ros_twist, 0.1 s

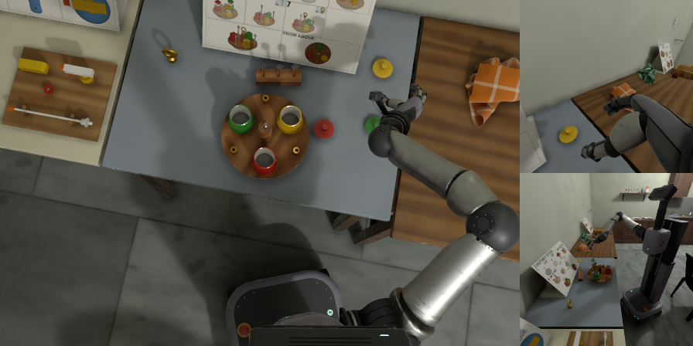R 576 -345 162, 69 2 -73, 3 -100 0, 65, tips 13 0 105, 19 78 105, 5 78 105, -8 34 55. Base. Camera 205 58 1411, 19 -3 -98, -20 -98 0

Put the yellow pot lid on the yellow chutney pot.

twist: {linear: {x: 0.000, y: 0.000, z: 0.000}, angular: {x: 0.00, y: 0.00, z: 0.00}}
gripper: {position: 0.065}
thumb: {thumb_x: 0.000, thumb_y: 0.000, thumb_z: 0.000}
index: {index_x: 0.000, index_y: 0.000, index_z: 0.000}
middle: {middle_x: 0.000, middle_y: 0.000, middle_z: 0.000}
ring: {ring_x: 0.000, ring_y: 0.000, ring_z: 0.000}
cmd_vel: {linear: {x: -0.011, y: -0.052}, angular: {z: 0.05}}
